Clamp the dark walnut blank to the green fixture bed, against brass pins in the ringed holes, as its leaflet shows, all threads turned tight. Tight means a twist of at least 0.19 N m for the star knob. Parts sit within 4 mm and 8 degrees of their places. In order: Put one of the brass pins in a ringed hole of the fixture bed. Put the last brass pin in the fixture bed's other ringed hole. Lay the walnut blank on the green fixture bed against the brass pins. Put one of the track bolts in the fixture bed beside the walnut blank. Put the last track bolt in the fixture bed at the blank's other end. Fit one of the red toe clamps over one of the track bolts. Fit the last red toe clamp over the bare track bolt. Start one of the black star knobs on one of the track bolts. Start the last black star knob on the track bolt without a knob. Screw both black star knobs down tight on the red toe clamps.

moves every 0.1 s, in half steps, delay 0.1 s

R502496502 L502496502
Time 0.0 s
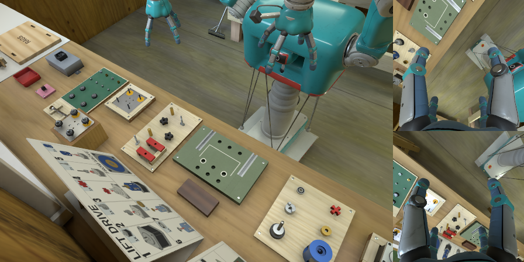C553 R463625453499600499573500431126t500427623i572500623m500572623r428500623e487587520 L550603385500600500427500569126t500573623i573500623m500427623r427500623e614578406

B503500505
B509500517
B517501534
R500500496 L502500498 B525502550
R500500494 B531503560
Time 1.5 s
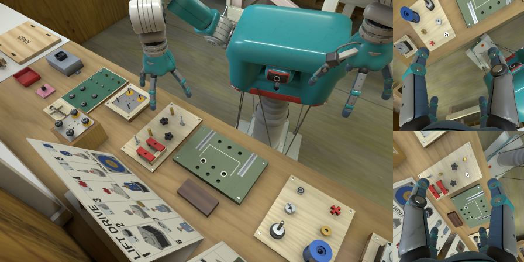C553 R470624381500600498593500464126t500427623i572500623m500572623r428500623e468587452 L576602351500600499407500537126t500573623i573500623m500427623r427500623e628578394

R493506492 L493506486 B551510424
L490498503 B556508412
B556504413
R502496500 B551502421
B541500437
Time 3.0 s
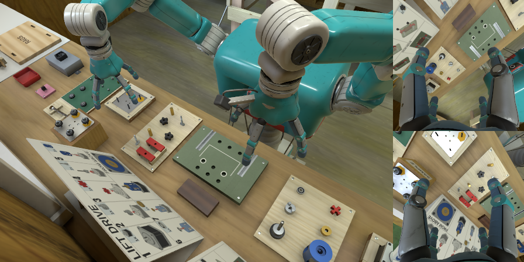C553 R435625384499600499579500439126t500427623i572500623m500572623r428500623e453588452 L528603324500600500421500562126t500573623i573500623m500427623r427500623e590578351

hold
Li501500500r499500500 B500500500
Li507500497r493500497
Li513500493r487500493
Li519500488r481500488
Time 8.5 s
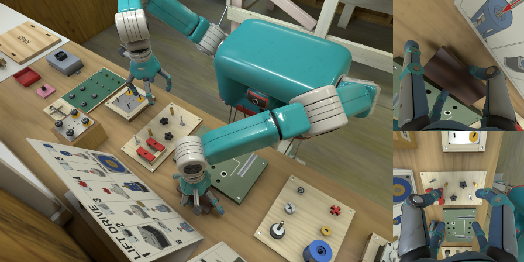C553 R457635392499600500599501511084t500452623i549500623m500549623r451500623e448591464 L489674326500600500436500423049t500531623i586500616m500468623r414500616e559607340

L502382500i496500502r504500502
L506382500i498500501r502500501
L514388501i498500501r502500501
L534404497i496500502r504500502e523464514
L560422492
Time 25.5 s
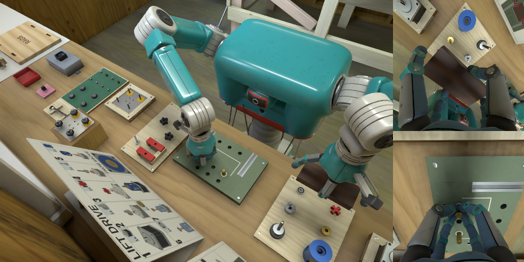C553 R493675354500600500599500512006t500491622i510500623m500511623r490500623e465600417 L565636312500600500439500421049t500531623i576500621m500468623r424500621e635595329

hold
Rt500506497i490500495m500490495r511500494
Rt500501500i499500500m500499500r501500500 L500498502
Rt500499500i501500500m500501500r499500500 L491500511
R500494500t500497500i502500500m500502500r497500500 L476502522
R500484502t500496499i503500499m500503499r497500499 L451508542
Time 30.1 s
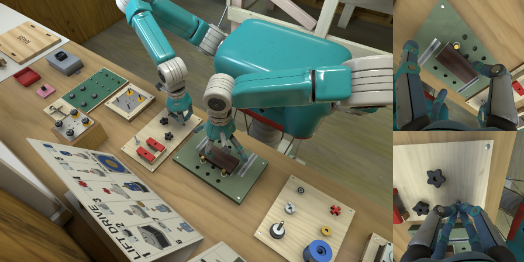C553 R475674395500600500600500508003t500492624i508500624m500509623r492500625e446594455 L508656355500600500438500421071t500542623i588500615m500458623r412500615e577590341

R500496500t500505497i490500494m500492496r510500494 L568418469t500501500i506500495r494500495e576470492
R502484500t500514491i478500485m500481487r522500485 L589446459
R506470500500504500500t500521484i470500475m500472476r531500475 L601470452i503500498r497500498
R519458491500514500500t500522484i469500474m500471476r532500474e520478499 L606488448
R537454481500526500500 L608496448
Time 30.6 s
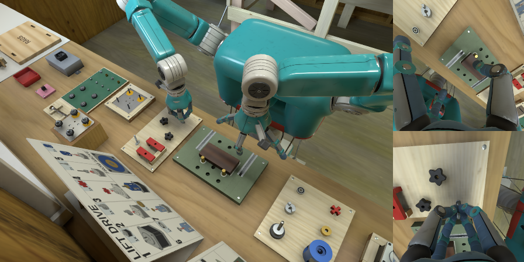C553 R476670394500600500600499505000t500494623i506500623m500506623r494500624e446593456 L529640345500600500438500421072t500543623i596500609m500458623r404500609e599584338

R558468472500540502500t500520485m500472477r531500474 L611498450
R576486464500552502500 L611498450
R595496453500564500500e561476425 L610498446e608548474
R606498446500572500500e564486417 L608498448e603552482
R610498446500576502500e568496413 L601500452e594550493
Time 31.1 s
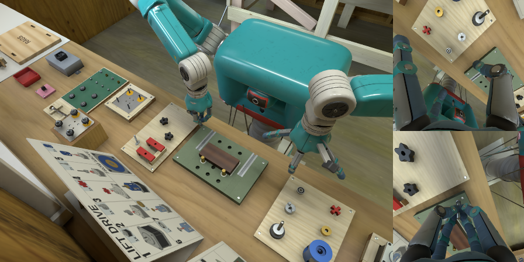C553 R495665384500600500592500461000t500494623i506500623m500506623r494500624e459586444 L558640330500600500438500421072t500543623i596500609m500458623r404500609e628591330

R610498446500578502500e568504417 L587498459e578544500
R610498446500578500500e570510421 L564498471
R608498446500576500500e569520425 L539498481
R599498451498570500500e561526433 L518496493
R587500457498562500500e562522445
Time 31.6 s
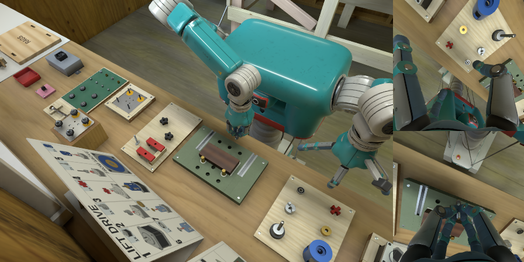C553 R525665369500600501545501411000t500494623i506500623m500506623r494500624e478587422 L576641322500600500438500421072t500543623i596500609m500458623r404500609e647602330

R568512467498548500500e549524456 L500496502
R550526476500536500500e537526463
R527532488500520500500e520522474
R512528495498508500500e509512487
R502516502e502506494
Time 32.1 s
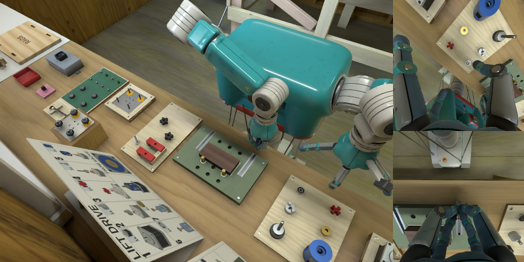C553 R539670362500600500513501401000t500494623i506500623m500506623r494500624e490594411 L576640322500600500438500421072t500543623i596500609m500458623r404500609e647602330

R500504502e500502498
R500498500500500498500
hold
R500498502498500502500
R502500502487500511500
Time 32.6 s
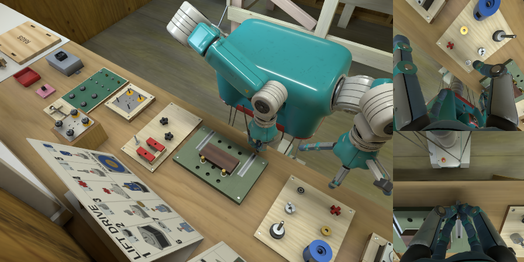C553 R539672362500600500512500401000t500494623i506500623m500506623r494500624e490595410 L576640322500600500438500421072t500543623i596500609m500458623r404500609e647602330

R502504500477500518500
R498502494483500513500
R493500490
R493500490
R498502496
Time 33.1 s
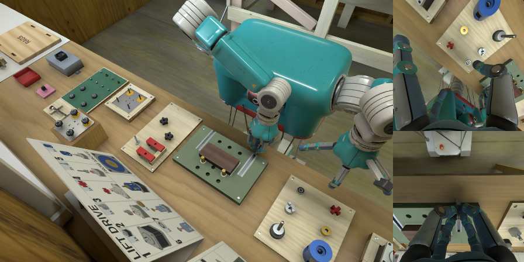C553 R538673360491599489512490401000t500494623i506500623m500506623r494500624e494591412 L576640322500600500438500421072t500543623i596500609m500458623r404500609e647602330

R500502500
R498502498i470499475m500472476r531499474
R491502491e502502498
R485500483
R489500487
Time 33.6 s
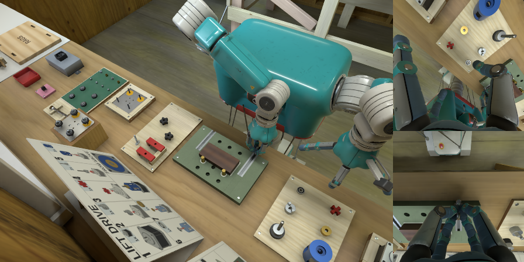C553 R537673359492599489512490401000t500494622i506500623m500506623r494500623e494592412 L576640322500600500438500421072t500543623i596500609m500458623r404500609e647602330

R494502494i470499476r531499474
hold
hold
R498500496
R493496492
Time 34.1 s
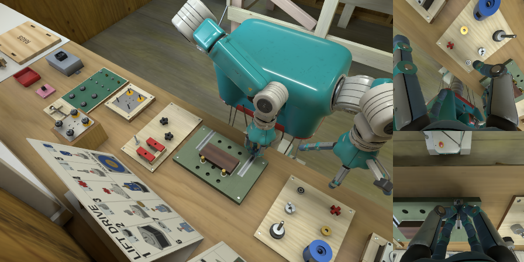C553 R535673357492599489512490401000t500494622i506500623m500507623r494500623e494592411 L576640322500600500438500421072t500543623i596500609m500458623r404500609e647602330

R487496485
R480498475
R471498464
R465498455i470499476r531499474
R464498453i470499476r531499474e491522485
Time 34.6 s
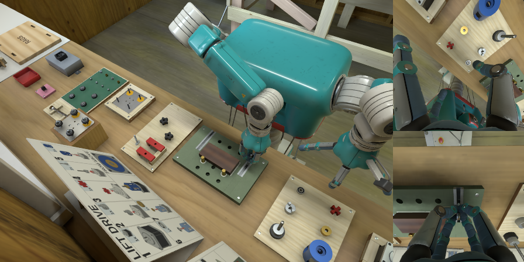C553 R530673351491599489512490401000t500494622i506500623m500506623r494500623e491595409 L576640322500600500438500421072t500543623i596500609m500458623r404500609e647602330

R469498460i470499476r531499474e495518486
R480498471i470499476r531499474e497514490
R487498483i470499476r531499474
R493498492t500520486i470499476r531499474
Ri470499476r531499474
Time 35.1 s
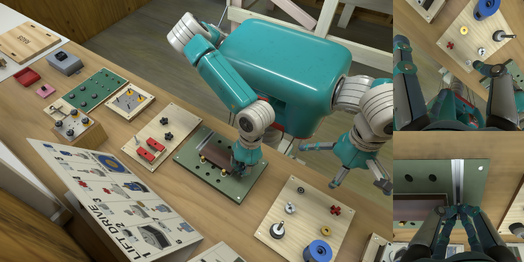C553 R523673342491599489512490401000t500494622i506500623m500506623r494500623e490600406 L576640322500600500438500421072t500543623i596500609m500458623r404500609e647602330

Ri470499476r531499474
Ri470499476r531499474
Ri470498476r531499474
Ri470498476r531498474 Lt500505501i497500502m500495501r503500502
Ri470498476r531498474 Lt500514502i490500508m500486502r510500508
Ri470498476r531498474 Lt500524501i482500512m500477501r518500512
Ri470498476m500471475r531498473 Lt500523499i480500512m500477499r520500512
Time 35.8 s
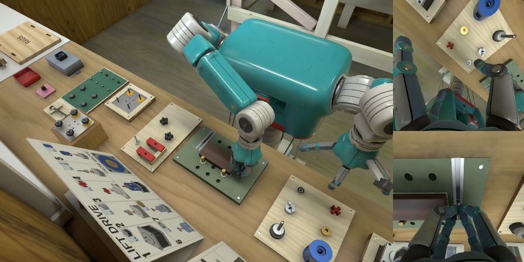C553 R523673342491599489512490401000t500494623i506500623m500506623r494500623e490600406 L576640322500600500438500421083t500548625i593500611m500452624r407500611e647602330

Ri470498476r531498473 Lt500514498m500483498
Ri470498476r531498473 Lt500508498
Ri471500476m500472475r531500474
Rt500519485r530500474
Rt500515490i477500484m500478483r524500482 L500498502500498500500t500495500i495500500m500504500r505500500
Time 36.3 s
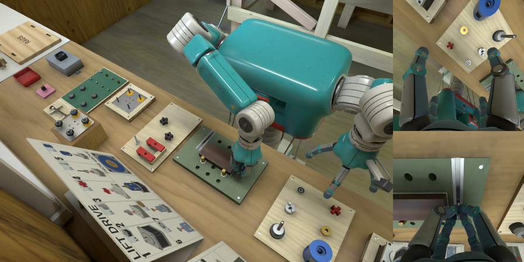C553 R523673342491599489512490401000t500494623i506500623m500506622r494500623e490600406 L576640322500600500438500421126t500573623i573500623m500428623r427500623e647602330

R502496500t500504497i493500496m500493496r508500496 L500498502500488500500t500487500i488500500m500512500r512500500
Rt500498500i502500500m500502500r498500500 L502498502500474500500i489500500m500512500r511500500
Rt500497500i503500500m500503500r496500500 L502496500500450500500t500491499i489500499m500510499r511500499
R500494502t500496500i504500500m500504500r496500500 L500496500500426500500t500494500i489500500m500511500r511500500
R498482502t500495500i505500500m500504500r496500500 L500498502500408500500t500495500i489500500m500511500r511500500
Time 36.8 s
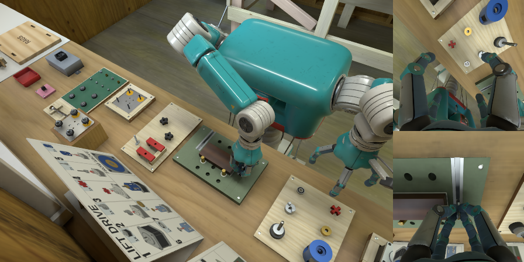C553 R523673342491599489512490401004t500491623i509500624m500509623r491500624e490600406 L576640322500600500456500410106t500560623i560500623m500441623r440500623e647602330

R494470504500498500500t500488500i512500500m500511500r488500500 L500498502500400500500t500495500i488500500m500512500r512500500
R479458510i512500500m500511500r488500499 L502498502500404500500t500494500i488500500m500511500r512500500e502506496
R459454517502498498500i509500500 L500496502500414500500t500492500i488500500m500512500r512500500
R436468527502496498500r495500500 L500498502500438500500t500491500i488500500m500512500r512500500
R418486534504494498500i501500500r499500501e435486539 L500496502500462500500t500491500i488500500m500512500r512500500
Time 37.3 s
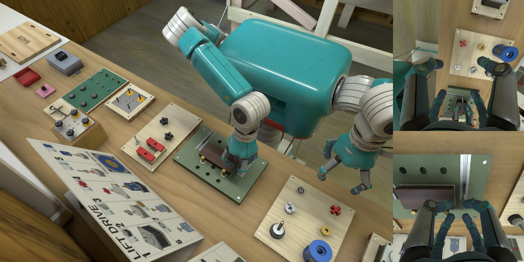C553 R519665344492599489513490401027t500479623i521500623m500520623r479500623e485597409 L576640322500600500537500407080t500551623i543500623m500457623r457500623e647602329

R401496539504494498500e425490548 L502498502500482500500t500492500i495500500m500505500r505500500
R389498544504492498500r501500500e416498552 L502498500t500488500i495500500m500506500r505500500
R381498547506492498500e414506559 Lt500488500i496500500r504500500
R381496547506492498500e422510560 L500496502500500500500t500498500i493500499m500506499r507500499
R383498547506492498500e428514561 Lt500492498i483500495m500516495r517500495
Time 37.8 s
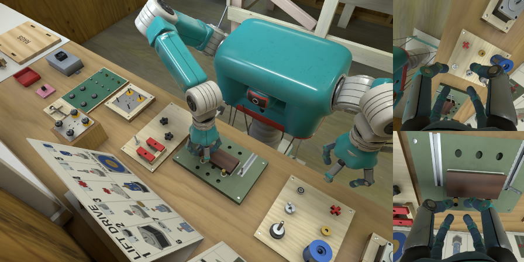C553 R491664354495600492519493402030t500478623i522500623m500522623r478500624e464595422 L576640322500600500553500415052t500534623i532500623m500469623r468500623e647602330

R383496547504492498500e434516561 Lt500496499i496500499m500504499r504500499
R383496547506494496500e440520561 L500498502t500490497i492500497m500508497r508500497
R383496545506494498500e448522556 Lt500500501i508500502m500492502r492500502
R383498545506492498500e454524554
R389496544504492498500e462522549
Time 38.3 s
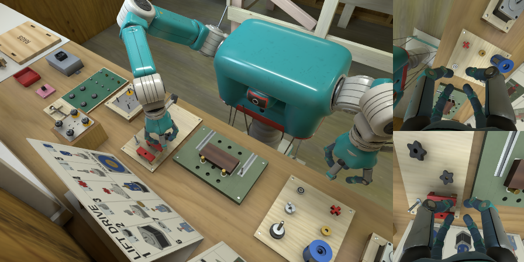C553 R459664367498600497526497403030t500478623i522500623m500522623r479500623e447600439 L576640322500600500553500415035t500526621i522500621m500478621r478500621e647602330

R406496537504494498500e473518538
R430498527502496500500e482514523
R457504517502498500500
R479510510
R492508505
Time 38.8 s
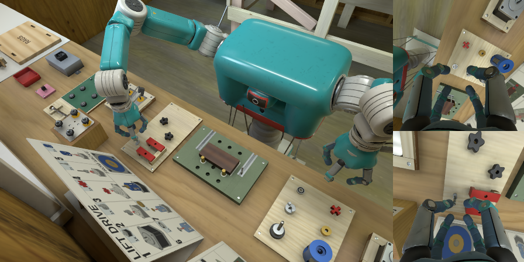C553 R437664376500600500531500405030t500478623i522500623m500522623r479500623e440605448 L576640322500600500553500415046t500529623i529500623m500470623r471500623e647602330

hold
hold
R502496500500498500500
hold
hold
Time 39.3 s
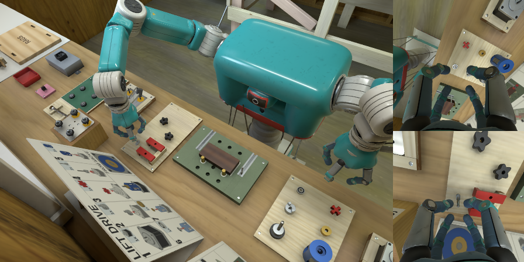C553 R436666376500600500531500405030t500478623i522500623m500522623r479500623e439605448 L576640322500600500553500415046t500529623i529500623m500470623r471500623e647602330

R502504502t500503501i495500500m500497501r505500500
R502514502t500504501m500496501
R500524504t500504500i495500500m500495500r506500500
R500530504498498500500t500506500i494500500m500494500r506500500
R500526504t500506500i494500500m500494500r506500500
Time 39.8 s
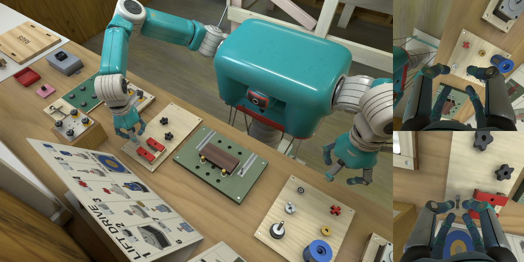C553 R436669376500600500531500405023t500482623i518500623m500519624r483500624e439607448 L576640322500600500553500415046t500529623i529500623m500470623r471500623e647602330

R500518502500498500500t500505500i494500500m500494500r506500500
R500508502t500506500i494500500m500494500r506500500
Rt500505500i494500500m500494500r506500500
Rt500506499i494500499m500494499r507500499
Rt500506499i493500499m500493499r506500499
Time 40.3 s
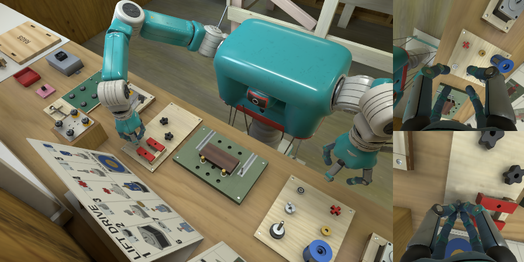C553 R436674376500600500533500406007t500491624i510500624m500511624r491500624e438609448 L576640322500600500553500415046t500529623i529500623m500470623r471500623e647602330

R502498500t500502499i497500498m500496498r503500498
R502496500t500508495i485500491m500486492r515500491
R502484502t500516489i475500481m500476482r526500481
R506468502t500521484i469500474m500470475r532500473
R524458504500502502500m500471476r531500474e513476507
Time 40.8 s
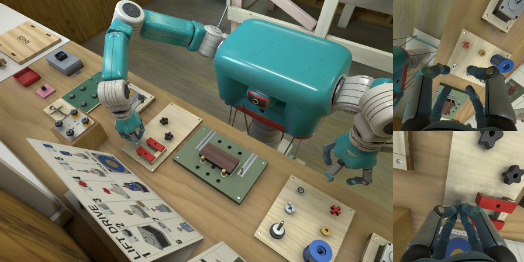C553 R436673376500600500533500406000t500493623i507500623m500507623r494500624e438608448 L576640322500600500553500415046t500529623i529500623m500470623r471500623e647602330

R545458509500504502500i470500475e517470509
R565470513500506500500t500519486e515474509
R581486516500508500500e515476507
R602494519500510500500e518474501
R616496519500510500500e524470494
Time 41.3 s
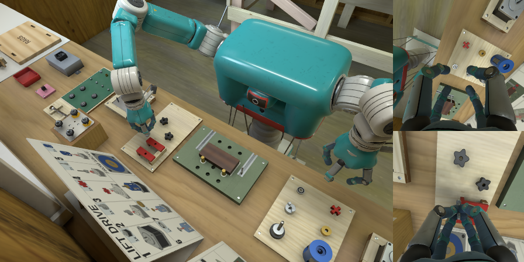C553 R449665378500600500529500404000t500494622i507500623m500507623r494500623e441602450 L576640322500600500553500415046t500529623i529500623m500470623r471500623e647602330

R622498521500510500500e529468488
R622498521500510500500e535468481
R622498521500512500500e540468475
R620498521500512500500e544466471
R610498520502510498500e546468469
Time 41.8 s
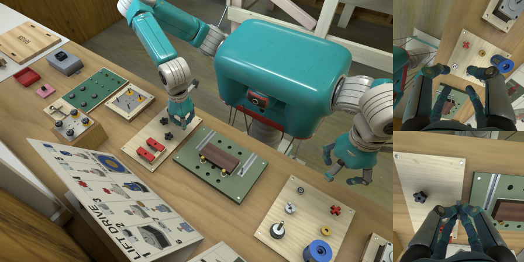C553 R481665383499600499519500402000t500494622i507500623m500507623r494500623e450593446 L576640322500600500553500415046t500529623i529500623m500470623r471500623e647602330

R598500517502508498500
R575510512500506500500
R555522510500504500500
R533528506500504498500
R514528503
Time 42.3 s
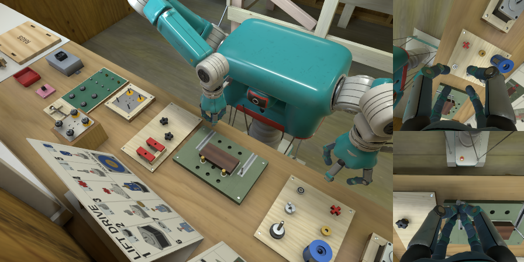C553 R505668387499600500513500401000t500494622i507500623m500507623r494500623e461587437 L576640322500600500553500415046t500529623i529500623m500470623r471500623e647602330

R502518502
hold
hold
hold
R502500500485500513500
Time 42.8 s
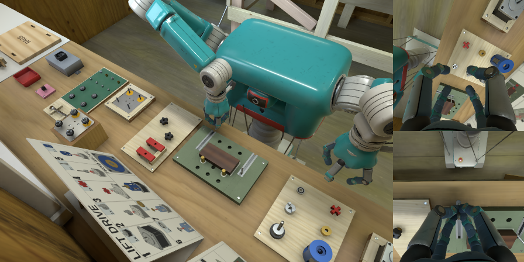C553 R506672388500600500512500401000t500494622i507500623m500507623r494500623e462588435 L576640322500600500553500415046t500529623i529500623m500470623r471500623e647602330

R502502500474500522500e545462517
R500500496479500516500
R491500493492500507500
R491502493
R498502496
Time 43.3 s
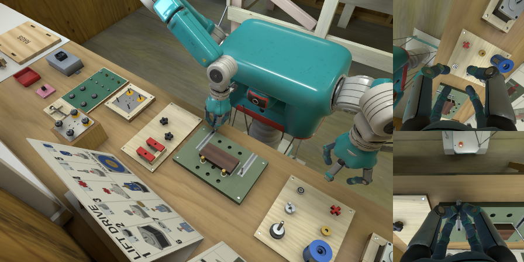C553 R505673386490599487512488401000t500494622i507500623m500507623r494500623e468583437 L576640322500600500553500415046t500529623i529500623m500470623r471500623e647602330

R500500498
R498500498
R491500491
R487498483
R489500487
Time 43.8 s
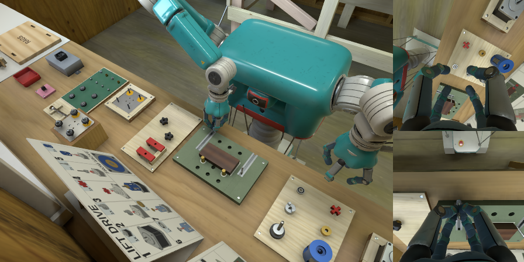C553 R504673384489599487512488401000t500494622i506500623m500507623r494500623e467584436 L576640322500600500553500415046t500529623i529500623m500470623r471500623e647602330

hold
hold
hold
R496498494i471500476r531500473
R489496487
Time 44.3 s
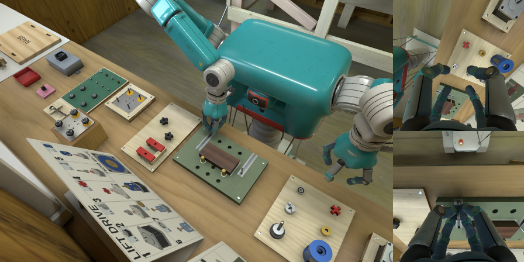C553 R503673383490599487512489401000t500494622i506500623m500507623r494500623e466585436 L576640322500600500553500415046t500529623i529500623m500470623r471500623e647602330

R478498476
R471498464e489512489
R469498458e491514485
R467498456e489516485
R469498462498500500500e489516487
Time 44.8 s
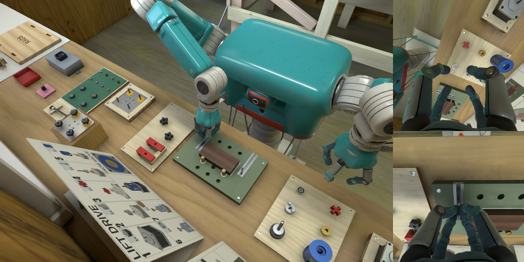C553 R496673374490599487512489401000t500494622i506500623m500507623r494500623e464588433 L576640322500600500553500415046t500529623i529500623m500470623r471500623e647602330

R476498470e493512488
R484498479
R491498487
hold
hold
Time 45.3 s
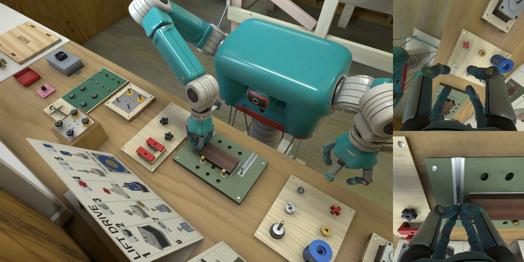C553 R491673367490599487512488401000t500494622i506500623m500507623r494500623e462591430 L576640322500600500553500415046t500529623i529500623m500470623r471500623e647602330

hold
hold
R500496500t500514491i477500484m500477484r525500481
Rt500505497i491500495m500491495r509500494
R500494500t500499500i501500500m500501500r499500500
Rt500498500i502500500m500502500r498500500
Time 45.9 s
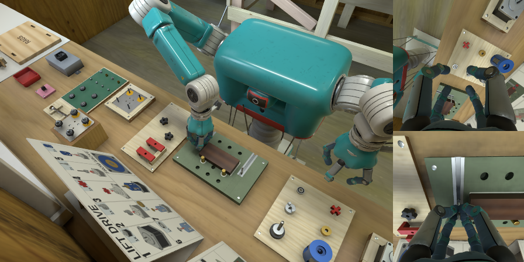C553 R491673367489599487512488401000t500493622i507500623m500507623r494500623e462591430 L576640322500600500553500415046t500529623i529500623m500470623r471500623e647602330

R500484502500498500500t500497500i503500500m500503500r497500500
R498470502500494500500t500496499i503500499m500503499r497500499
R484456503502480500500t500488500i512500499m500512499r487500499
R464452505506460500500t500480501i519500500m500519500r480500500
R442466506508432499500t500478501i523500501m500523501r477500500e452524532
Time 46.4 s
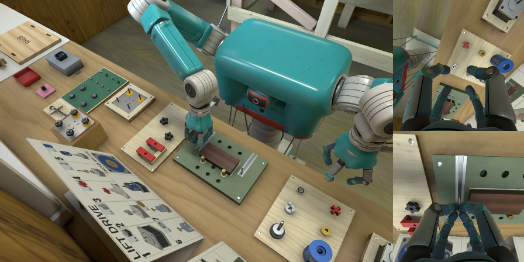C553 R489668368490599487519489402012t500487622i512500622m500512623r488500623e460590433 L576640322500600500553500415046t500529623i529500623m500470623r471500623e647602330

R424486508510410501500e442538530
R412496509512396501500e440548527
R408498509512392501500e447550522
R410496509510394501500e457546517
R416498508510398501500e467540510
